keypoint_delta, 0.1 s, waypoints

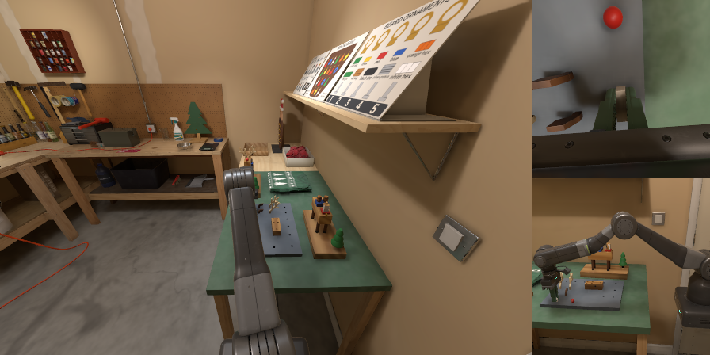R -105 657 848, -1 100 -6, -100 -1 -2, 11. Base. Camera 693, 0 47 88, 100 0 0

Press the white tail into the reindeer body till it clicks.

R499490500491500500513500500 B500500500
